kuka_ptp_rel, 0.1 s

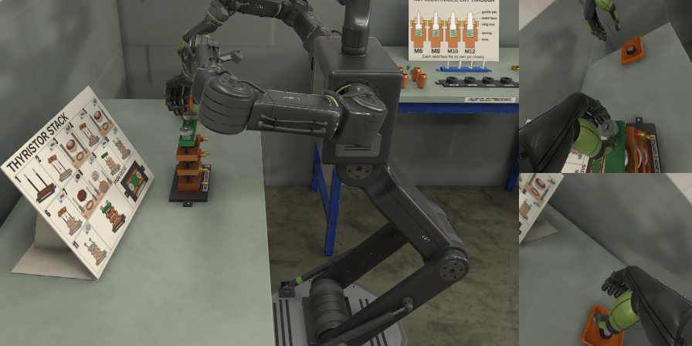R joints 125 78 -102 120 -97 78 -138, 432 -332 228, 0 1 -100, 100 1 0, 42, tips 15 18 124, 21 75 125, 4 75 125, -13 76 121, -27 78 109. L joints 107 27 -92 109 87 -58 26, 431 -35 192, 5 3 -100, -50 86 0, 32, tips 15 -23 124, 21 -70 126, 4 -69 125, -12 -67 122, -28 -69 109. Torso joints 357. Base. Camera 290 1220 755, -3 -86 -51, -100 3 2

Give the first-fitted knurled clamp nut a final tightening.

R: GRIP(41.9)
L: GRIP(25.9)
L: SET_thumb({thumb_x 0.1, thumb_y -2.5, thumb_z 1.0})
L: SET_index({index_x 1.0, index_y -2.3, index_z 0.2})
L: SET_middle({middle_x 0.0, middle_y 1.9, middle_z 0.0})
L: SET_ring({ring_x 0.0, ring_y 2.3, ring_z 0.0})
L: SET_little({little_x 0.1, little_y 1.8, little_z 0.0})
